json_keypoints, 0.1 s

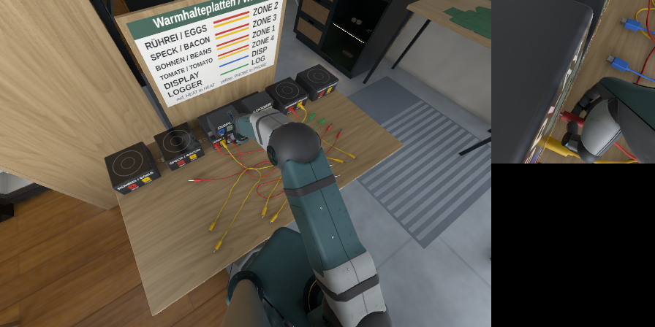R 322 609 826, -41 52 -75, 74 -29 -61, 1, tips 15 35 105, 19 57 107, 7 45 63. Base. Head 42 62. Camera -13 215 1579, 35 31 -88, 67 -75 0
{"arm": {"points": [371.4, 546.1, 915.6, 314.6, 612.0, 832.3, 330.2, 606.0, 819.6], "thumb": [15.3, 35.2, 104.9], "index": [18.6, 57.1, 106.8], "middle": [6.6, 45.3, 62.7]}, "base": [0.0, 0.0, 0.000], "head": [0.730, 1.083]}

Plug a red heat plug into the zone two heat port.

{"arm": {"points": [373.4, 554.9, 917.6, 317.2, 620.6, 833.8, 332.1, 614.9, 821.8], "thumb": [20.2, 49.6, 97.4], "index": [21.8, 41.7, 97.7], "middle": [6.6, 45.3, 62.8]}, "head": [0.728, 1.083]}
